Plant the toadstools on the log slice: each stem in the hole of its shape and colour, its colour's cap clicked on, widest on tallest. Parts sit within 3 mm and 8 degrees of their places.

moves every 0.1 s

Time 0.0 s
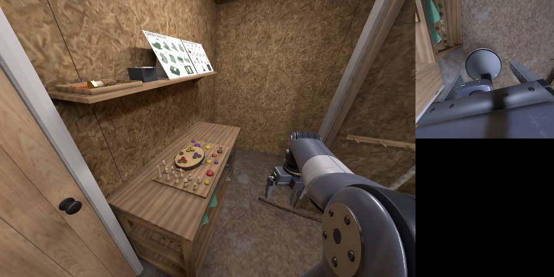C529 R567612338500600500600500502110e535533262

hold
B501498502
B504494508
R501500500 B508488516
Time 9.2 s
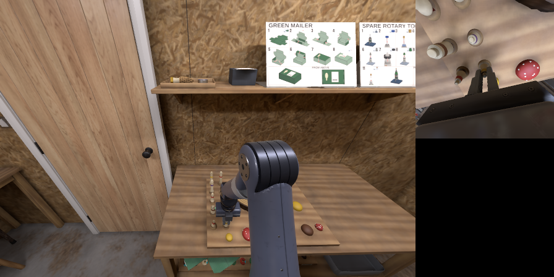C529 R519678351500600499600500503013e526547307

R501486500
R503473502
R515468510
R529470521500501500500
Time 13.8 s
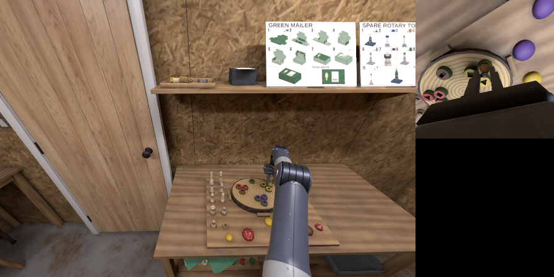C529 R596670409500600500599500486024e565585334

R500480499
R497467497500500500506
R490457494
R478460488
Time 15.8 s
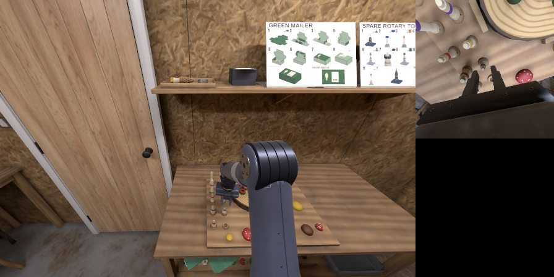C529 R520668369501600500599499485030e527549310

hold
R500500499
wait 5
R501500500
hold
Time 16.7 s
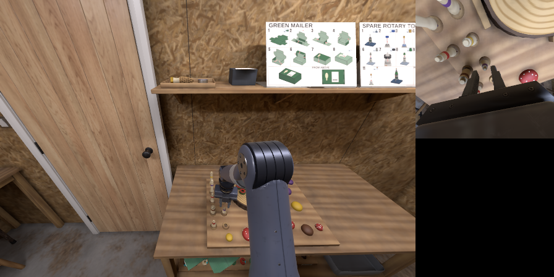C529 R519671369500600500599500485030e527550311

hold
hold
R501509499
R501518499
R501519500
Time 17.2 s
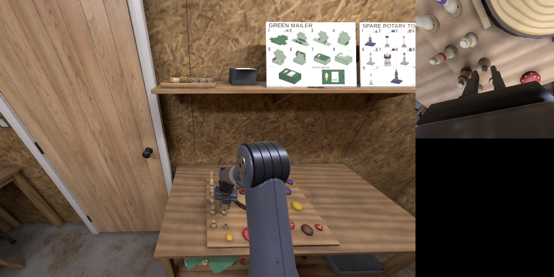C529 R519675368500600500599500485030e526552313

R501513500
R501507500
R500502499
hold
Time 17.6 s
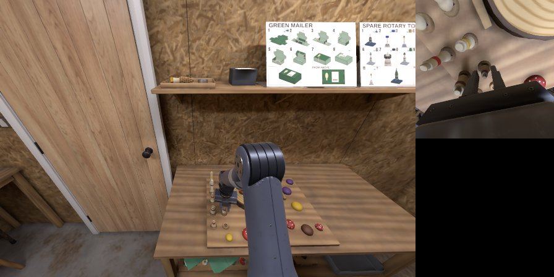C529 R519679369500600500599500485030e526554316

R500499499500500500470
hold
hold
hold
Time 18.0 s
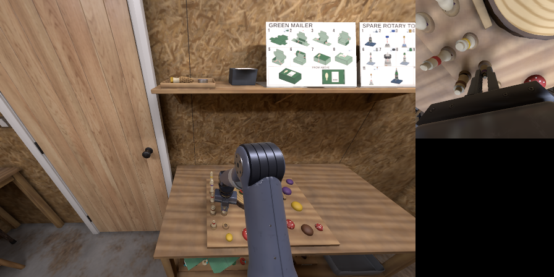C529 R519679369500600500599500485013e526554316

hold
hold
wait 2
R501488499
R503476500
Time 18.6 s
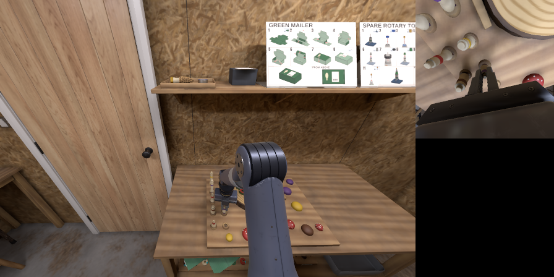C529 R519675369500600500599500485013e526553315

R515469504
R529469508
R539472511
R543479512
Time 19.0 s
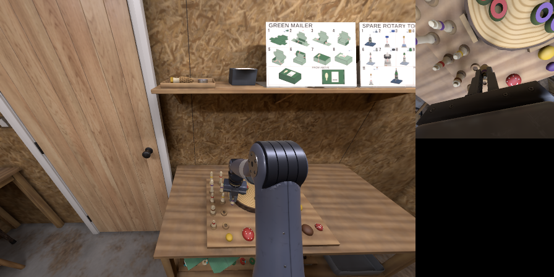C529 R532663373500600500599500485013e532548309

R546485513
R546488514500500500500
R546491514
R547494514
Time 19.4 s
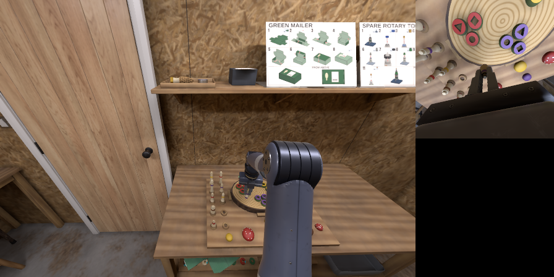C529 R552658379499600499599501485013e541550310

R548499514
R545505514
R530512510500500500500
R515516504
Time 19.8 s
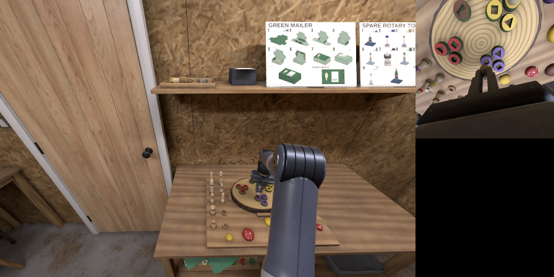C529 R568662384499600499599501485013e549555316

R506511501
R501503499
hold
hold
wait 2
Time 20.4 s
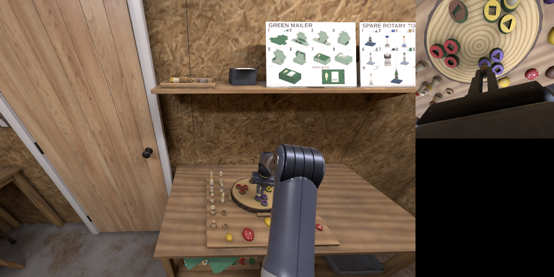C529 R569664384499600499599501485013e551557317

hold
R499499499
hold
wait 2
R500502500
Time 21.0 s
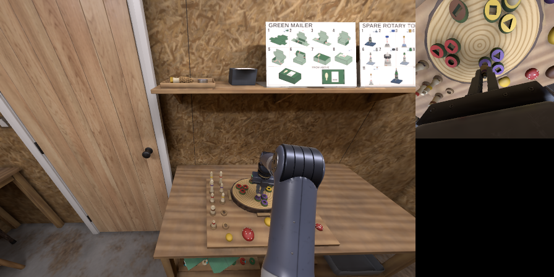C529 R569664384499600499599501485013e550557317

R500505500
R500507500
R500509499
R500511499
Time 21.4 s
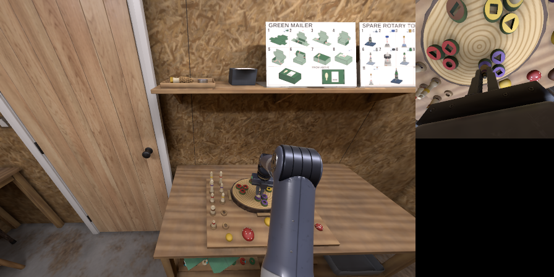C529 R569667385499600499599500485013e551558319

R500512499
R499508499
hold
hold
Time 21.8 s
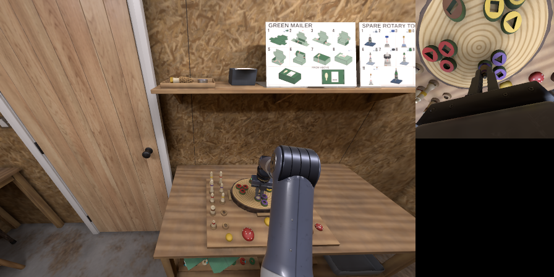C529 R569670385500600499599500485013e551559320

R500501499500500500511
hold
hold
hold
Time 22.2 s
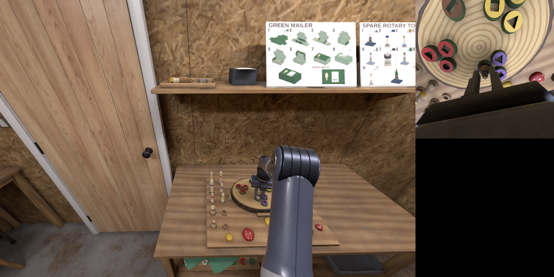C529 R569670384500600499599500485024e551559320

R500492500
R500480499
R496467497500500500506
R488458493
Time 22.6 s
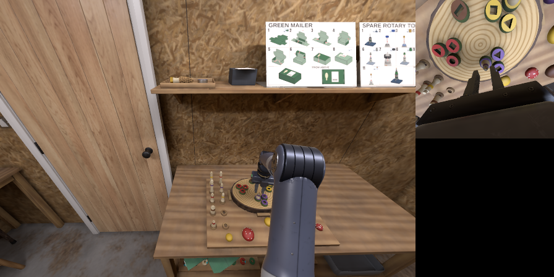C529 R568660384500600499599500485030e550556317

R477459487
R466471480
R457484476
R454494475
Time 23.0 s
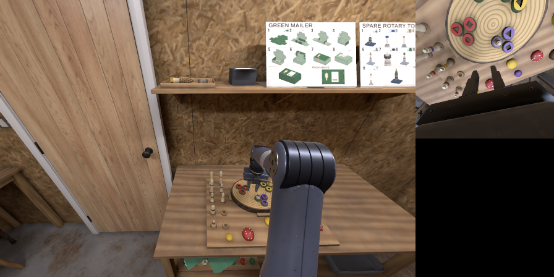C529 R552649376500600499599500485030e542546306

R453501475
R453506475
R454510475500499500500
R455513476
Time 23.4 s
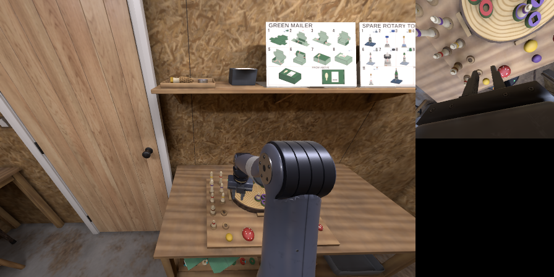C529 R531653365501600500599499486030e534542298

R456515476
R457517477
R458521477
R460525478
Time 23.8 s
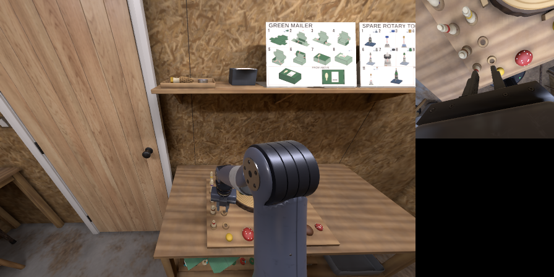C529 R512661355501600500599499486030e526542297

R467526482
R480525489
R491519494
R497508498
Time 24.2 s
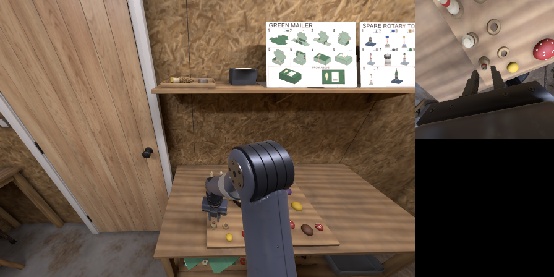C529 R504671350500600499599499486030e520545301

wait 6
R501500500
hold
hold
R501499500
hold
R501501500
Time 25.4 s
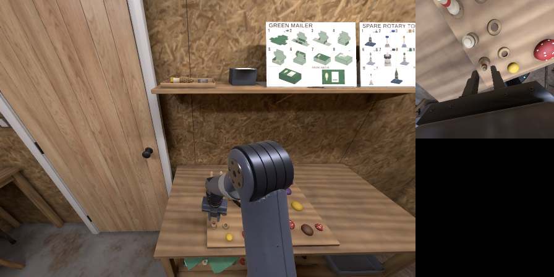C529 R504671351500600499599500486030e520545301

R501509499
R500516499
R500517500
R500514500
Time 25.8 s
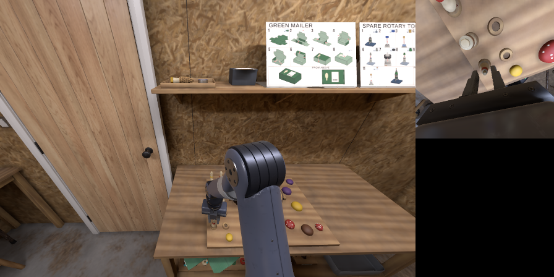C529 R504676351500600499599500486030e519547305

R501507499
R501502499
hold
R500499499500500500470
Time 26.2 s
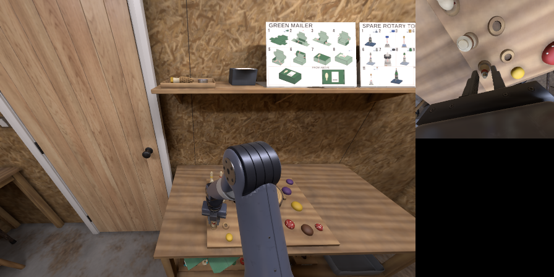C529 R504679351500600499599500486030e518548307

R500499499
hold
hold
hold
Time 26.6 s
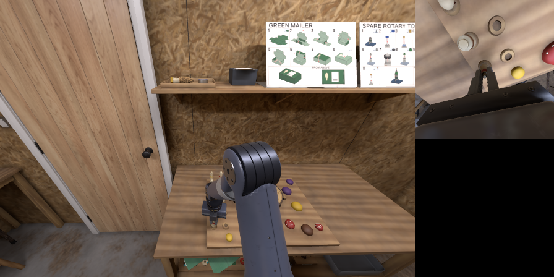C529 R504678351500600499599500486013e518548307

hold
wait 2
R501488500
R503476502
R512470510500499500500
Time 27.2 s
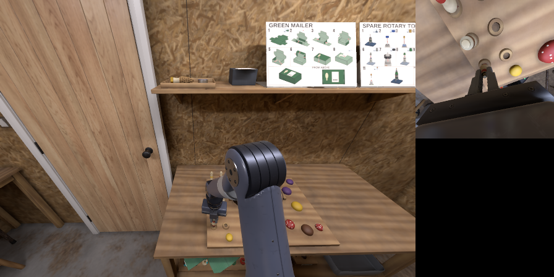C529 R504673351500600499599500486013e519546303

R523470521500498500500
R530475529500497500500
R533481532500496500500
R534486533500496500500
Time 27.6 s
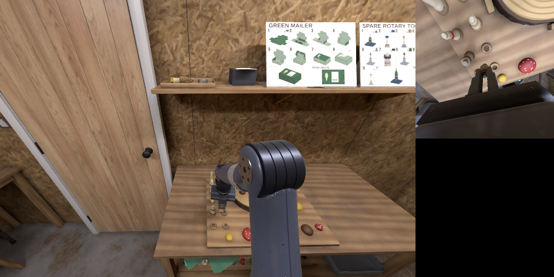C529 R516663363500600499600500490013e526545303

R535488533501496500500
R535490533501496500500
R535492533500496500500
R535495534500496499500
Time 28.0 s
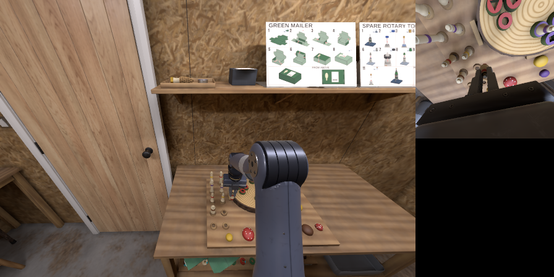C529 R531658378499600499600501496013e533549310

R535497534501496499500
R535501534501496500500
R533506532500497500500
R522513521500498500500
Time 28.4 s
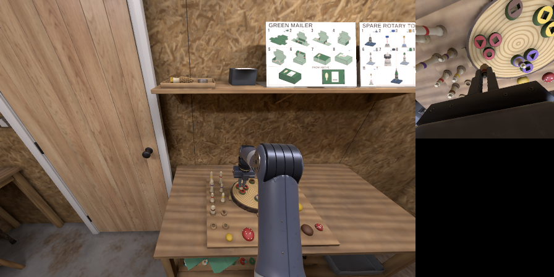C529 R546659393499600499600501502013e540557320

R511516511
R505510503
R501503500
hold
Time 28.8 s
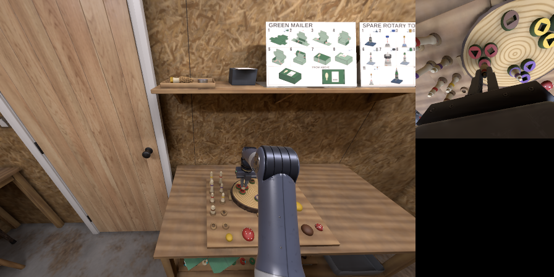C529 R549664396500600500600500503013e541561324

hold
hold
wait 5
R500501499
R500504499
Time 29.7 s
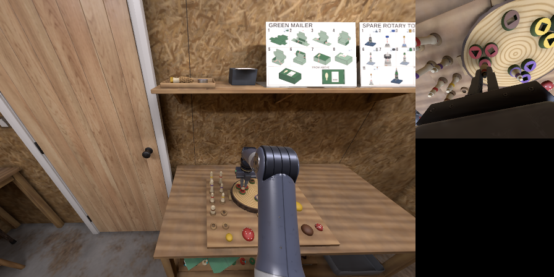C529 R549664396500600500600500503013e541561324

R500506499
R501508499
R501510499
R500511499
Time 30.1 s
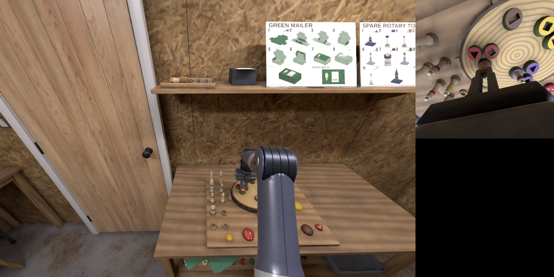C529 R549668396500600499600500503013e541563325

R500508498
hold
hold
R500500499500500500511
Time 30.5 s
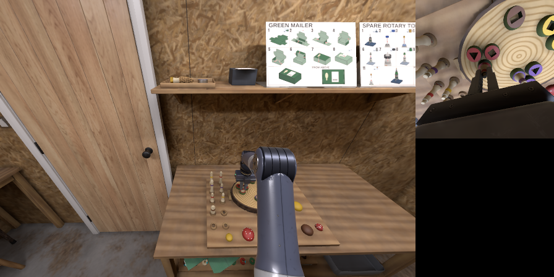C529 R549670396500600500600500503013e541563326

hold
hold
hold
R500492499
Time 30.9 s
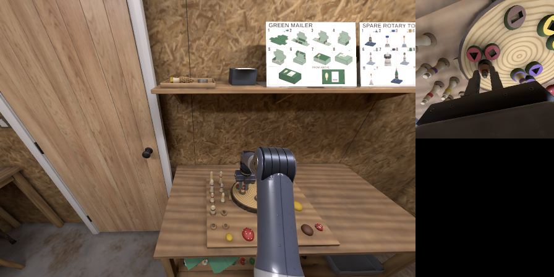C529 R549670396500600500600500503024e541563326

R500480499
R494469495500500500515
R483464488
R470468480
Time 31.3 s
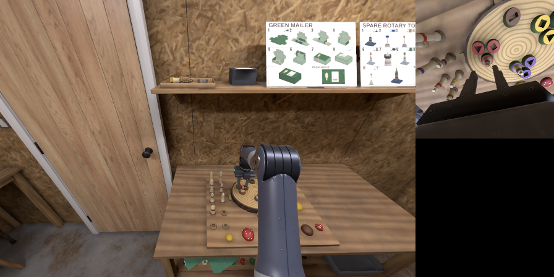C529 R546658394500600500600500503039e539557320

R461479475
R457490473
R455497471
R455503472500500500500
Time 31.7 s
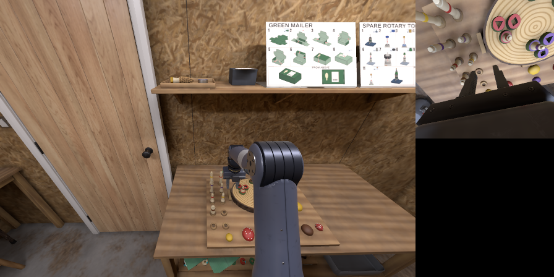C529 R527653383500600500600500503039e531549310

R456508472
R457514473
R461521475
R469526480
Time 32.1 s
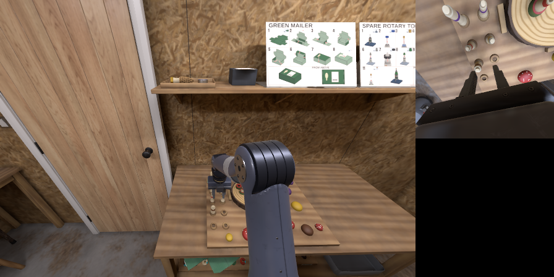C529 R508659371500600500600500503039e523547306

R482527488
R493520495
R499509498
hold
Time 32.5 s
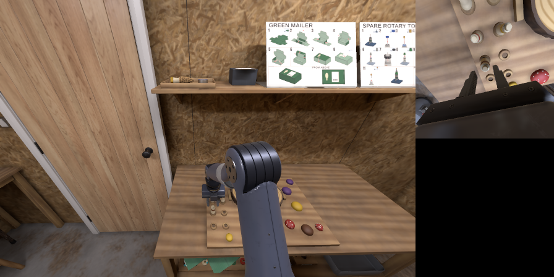C529 R503668368500600500600500503039e520550309

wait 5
R501499500
hold
hold
hold
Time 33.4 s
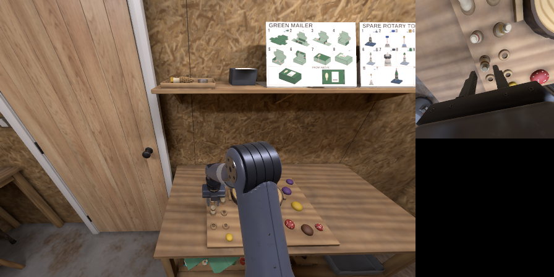C529 R503667368500600500600500503039e520550309

R501511500
R501522500
R501524501
R501518501
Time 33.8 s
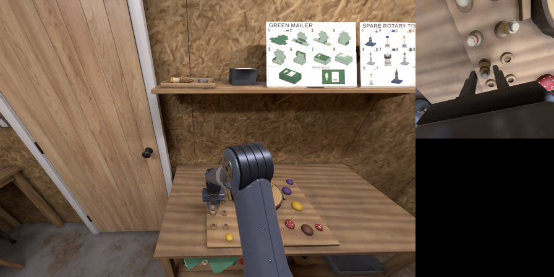C529 R503676368500600499600500503039e519553313

R501510500
hold
hold
R500499499500500500461
hold
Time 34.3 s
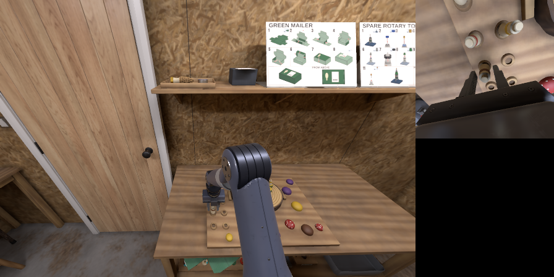C529 R503678369500600500600500503039e518554315

hold
hold
hold
hold
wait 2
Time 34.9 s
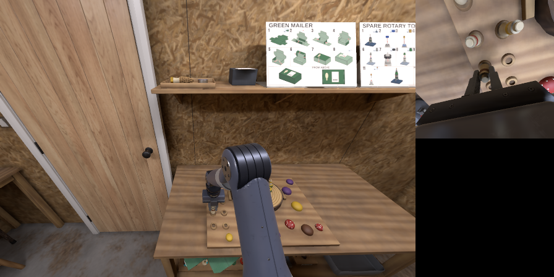C529 R503678369500600500600500503022e518554315

R501485500
R503470501
R513462508500499500500
R525461516500497500500
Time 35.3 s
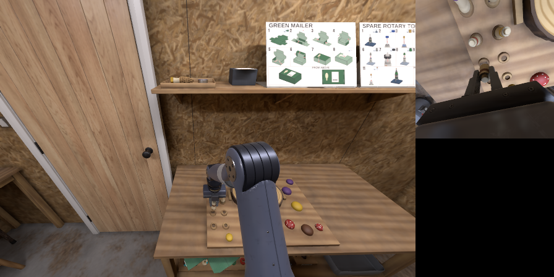C529 R506667370500600500600500504022e521550310

R535466524500496500500
R540474528500495500500
R543481530500495500500
R544486531500495500500
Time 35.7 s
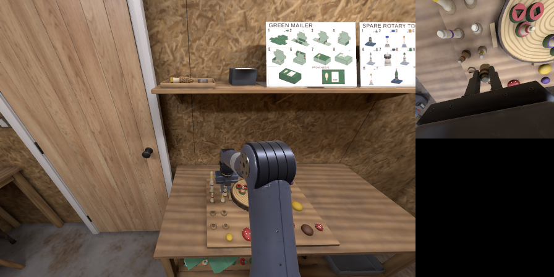C529 R522655382500600499599501511022e529550311

R545489532500495500500
R544492532501495499500
R545495532501495499500
R545498532500495500500
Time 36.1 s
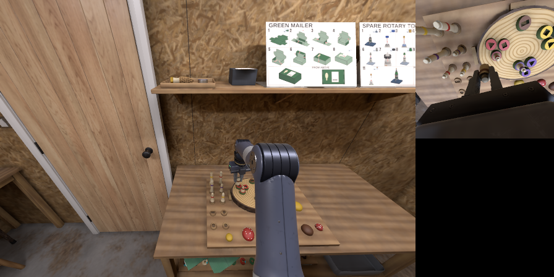C529 R542652397500600499598500519022e538557320

R545501532500495500500
R545504532501495500500
R543510530501495500500
R540516528500495499500
